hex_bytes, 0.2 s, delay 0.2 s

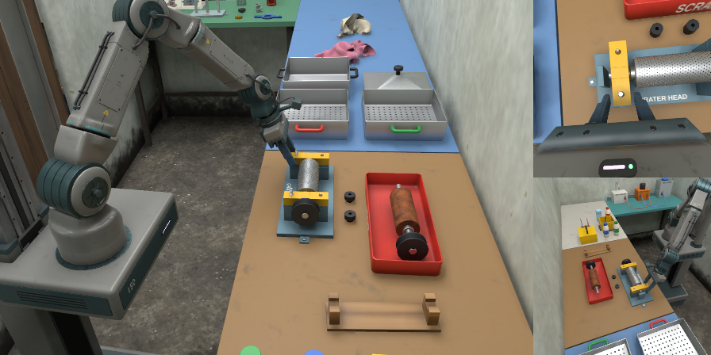R 34 718 1183, 41 91 -4, -12 1 -99, 42. Camera 1647, -3 55 83, 100 5 0

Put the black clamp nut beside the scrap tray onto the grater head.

88980E7078057DC7F19D9
